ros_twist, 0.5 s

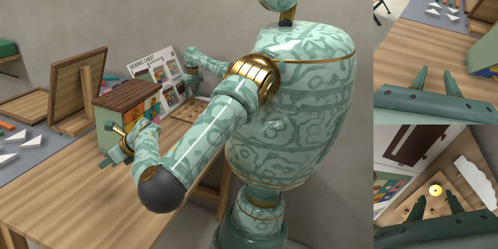R 541 -406 64, -10 4 -99, -42 -91 0, 50. L 434 329 125, 71 6 -70, 8 -100 0, 41. Base. Camera -162 887 716, 43 -76 -49, -86 -51 5

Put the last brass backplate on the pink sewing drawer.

right_twist: {linear: {x: 0.000, y: 0.001, z: -0.049}, angular: {x: 0.01, y: 0.01, z: 0.00}}
right_gripper: {position: 0.050}
left_twist: {linear: {x: 0.000, y: 0.000, z: 0.000}, angular: {x: 0.00, y: 0.00, z: 0.00}}
left_gripper: {position: 0.041}
cmd_vel: {linear: {x: 0.000, y: 0.000}, angular: {z: 0.000}}
